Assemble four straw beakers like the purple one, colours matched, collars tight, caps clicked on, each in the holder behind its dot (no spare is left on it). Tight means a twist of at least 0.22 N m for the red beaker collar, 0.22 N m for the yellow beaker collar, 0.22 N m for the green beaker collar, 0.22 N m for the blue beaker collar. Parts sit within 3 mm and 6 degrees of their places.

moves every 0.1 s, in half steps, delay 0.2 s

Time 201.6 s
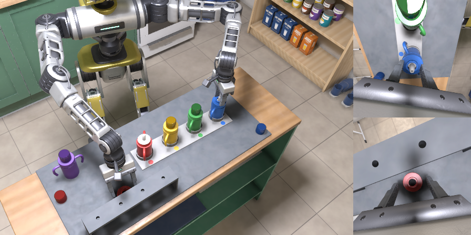C552 R464783389516594469412500452073e406711453 L552765484500600499477501597043e563711555

L503548500501616502500e500506503
L503548500501614502500
L501548502503612500500
L501548502503608500500
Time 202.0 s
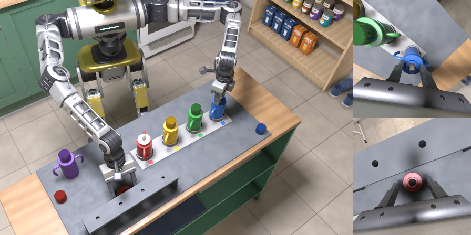C552 R464783389516594469412500452073e406711453 L552765484500600499559500581043e563711555

L501548502503594500500
L500546503504576502500
L500546503504552502500
L500546503503528500500
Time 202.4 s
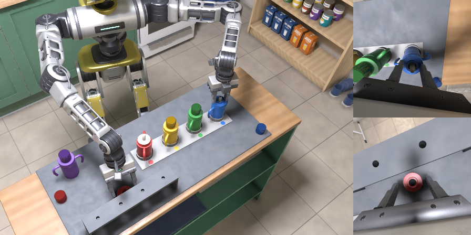C552 R464783389516594469412500452073e406711453 L553765484501600499596500528043e563711556

L501546502503514500500
hold
hold
hold
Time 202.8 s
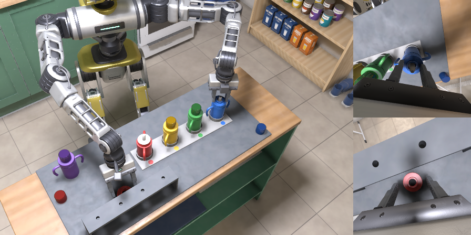C552 R464783389516594469412500452073e405711453 L553765484500600498600500505043e563712556

hold
R505506496
hold
R505506496
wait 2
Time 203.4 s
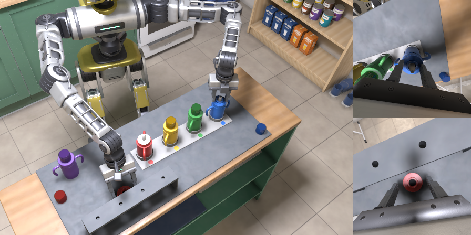C552 R464783389516594469412500453073e406711453 L553765484500600499600500504043e563712556

R503516498 L500532503
R503526498 L500516503
R504536499502498499500 L498496501
R503536500 L500474500
R498526501 L500450500
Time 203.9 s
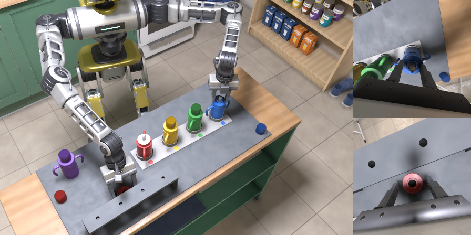C552 R464786388516594470412500452073e406713453 L553765484500600500600500504043e563712556

R500512500500500500460 L502442499500496500500e499478498
R500506500500500500460 L512462496499474498500
R500504500500500500460 L523486490497450500500
R500502500500500500490 L534498486494426499500
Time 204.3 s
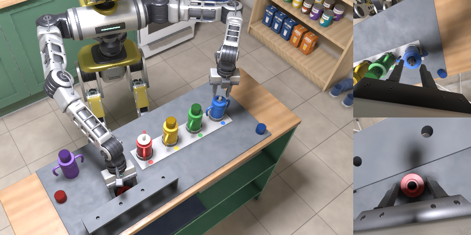C552 R464791388517594470412500452064e407716454 L553756484500600500600500505043e563709555

R500502500500500500490 L542500482493408501500
R500502500500500500490 L544502481493398501500
R498502501 L545502480493396501500
R498498504 L545502480491396502500e499494498
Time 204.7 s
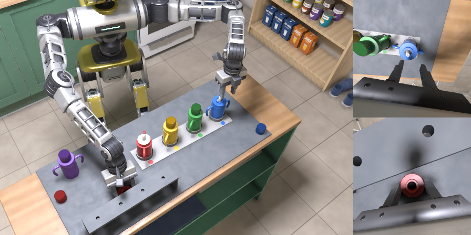C552 R464791388517594470412500452056e407716454 L560754481501600497584501555043e563708555

R495490507 L545502483490396503512
R497468505 L545500483488398504500
R501446507 L546502481488398504500
R511420527 L546500481488396507500
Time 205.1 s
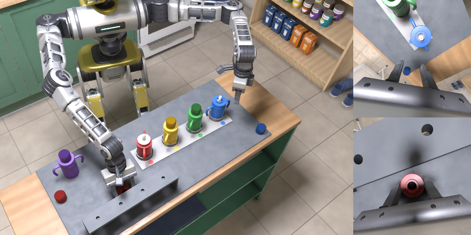C552 R464790389517594470412500452056e406714453 L570754477504600492519507598054e563708553

R519400554 L545500480486396508500
R530392586e481394518 L545500483486398508500
R542394612 L545500483486398511500e496494488
R545408625 L546500481484398512500
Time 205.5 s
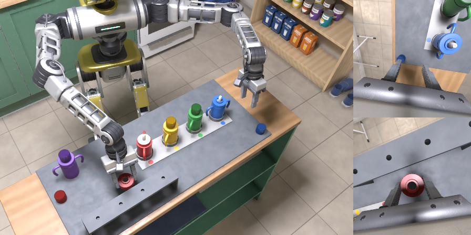C552 R466773395517594470412500452056e401700453 L580754473507599488443514581055e562708550

R545426625 L546502481484398512500
R540456606 L544522481484400515500
R530486580 L542546482484404515500
R519510546 L536574484487422513500
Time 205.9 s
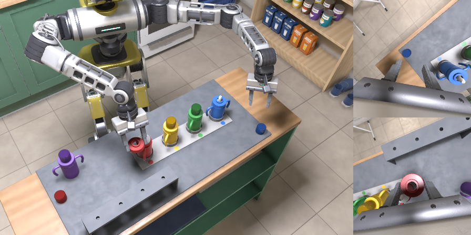C552 R475753421517594469412500452056e400680460 L590754469509598483402512516055e561708546

R509522518 L527592489491442507500
R502524506 L513592494495468504500
R501518502 L504576499498490501500
R500508500 L500546500
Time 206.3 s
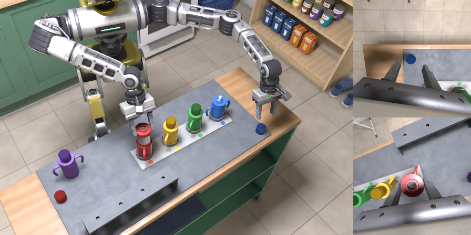C552 R479753433517594470412500452056e403676463 L598769466511597479410501456055e561714542

L500520500
L500506500
hold
hold
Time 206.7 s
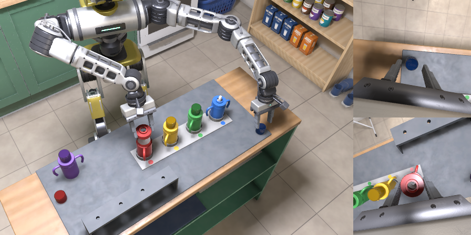C552 R479755433517594470412500452056e404677463 L599780466511597479412500452055e560718541

hold
hold
R497498502
R497496502
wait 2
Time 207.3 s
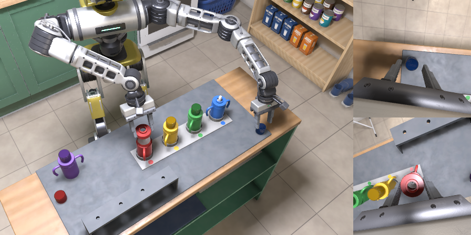C552 R479755433517594470412500452056e404677463 L599780466512597479412500453055e560718541

hold
R500512497
R503526495
R503538495
R502544499500502500500
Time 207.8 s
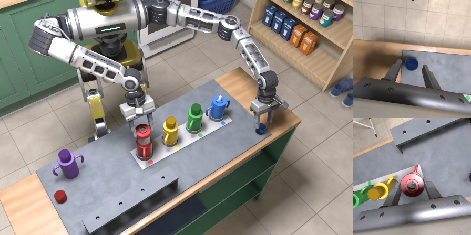C552 R479756433517594470412500452056e404677463 L599780466512597479412500453055e560718541

R500538500e515510496
R500528500
R500516500
R499510498
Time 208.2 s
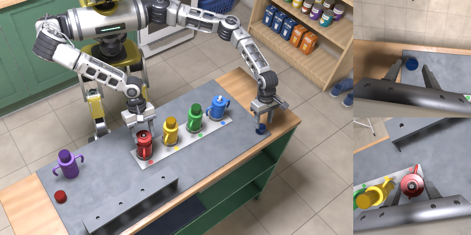C552 R479764432516594470412500453056e406681461 L599780466512597479412500453055e560718541

R500504500
R500500500501500502514
hold
R500502500500500500500
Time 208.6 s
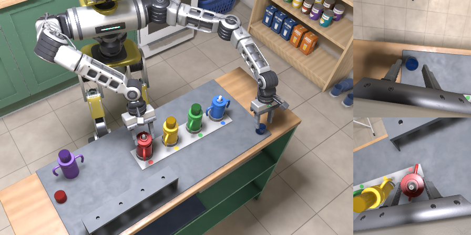C552 R479766432517594470412500452056e407682461 L599780466512597479412500453055e560717541

hold
hold
hold
R500496500
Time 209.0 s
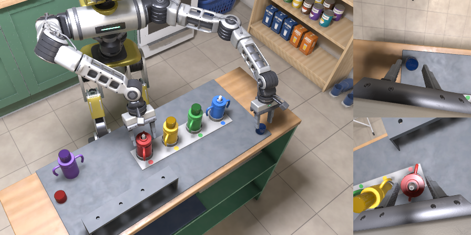C552 R479767432516594470412500452070e407682461 L599780466512597479412500453055e560717541

R500480500498496501500
R500464500498488504500
R500456500499468511500
R500460500498444520500
R500478500495422527500
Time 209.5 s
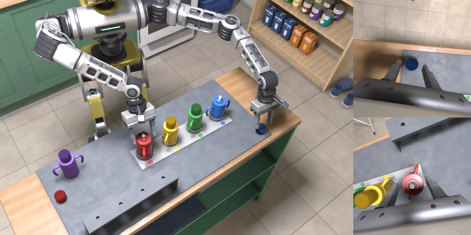C552 R479763432516594470414498449070e406680461 L599780466512597479412500453055e560717541

R500494503495408529500
R500500503495402529500
R498502501494400528500
R500502500495398527500e503516495
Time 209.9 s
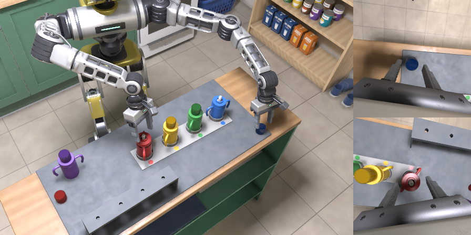C552 R479757432514596475455484412070e404682460 L599780466512597479412500453055e560717541

R500500500497398525500
R500500503499398524500
R498502501499398521500
R500502500500398520500
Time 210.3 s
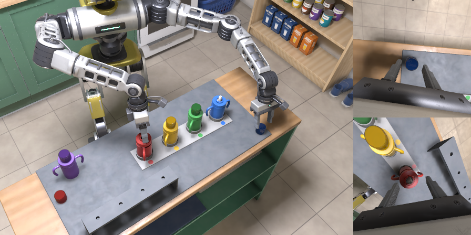C552 R479757433510598481533479408070e405686458 L599780466512597479412500453055e560717541

R500500500502398519500
R500500503502398516500
R500500503503398513500e509512498
R498500501503396513500
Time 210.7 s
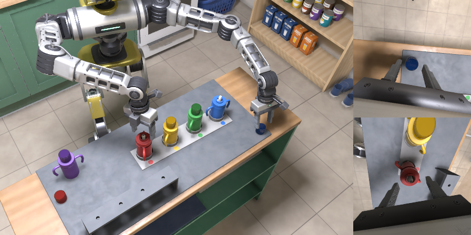C552 R479757433506599488590489458070e406692457 L599780466512597479412500453055e560717541

R498500501504396512500
R500502500505398509500
R501502502506402508500
R500502503505420506500
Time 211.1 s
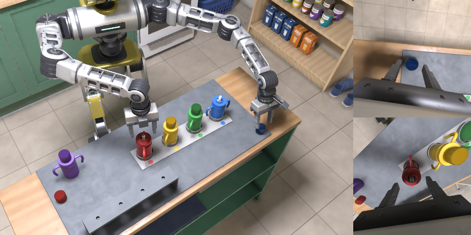C552 R478757433503600495594499535070e408695456 L599780466512597479412500453055e560717541

R500508500502444503500
R500526500501470502500
R500540500501488502500
R500530500
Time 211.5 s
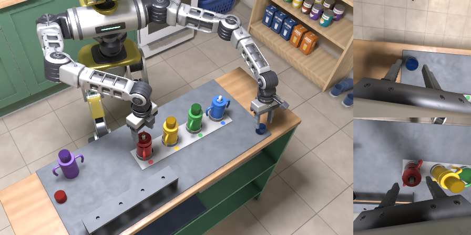C552 R478758434500600499558500582070e410699456 L599780466512597479412500453055e560717541

R500514500
R500504500
hold
hold
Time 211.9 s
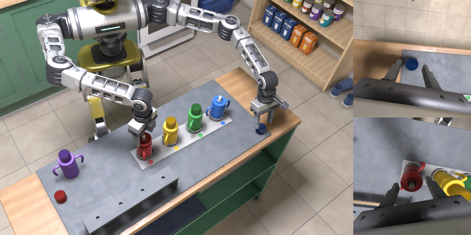C552 R478764434499600500553500585070e410702456 L599780466512597479412500453055e560717541

R499510498
R499518498
R499516498502500499500
R500508500
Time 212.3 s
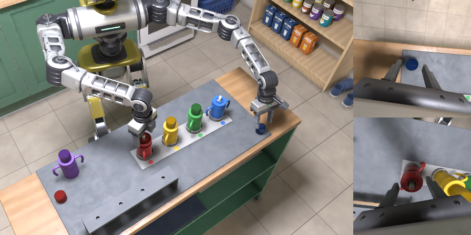C552 R478765434500600500553500585070e410702455 L599780466512597479412500453055e560717541

hold
R500500500499500498460
R500500500499500498460
R500500500500500500460
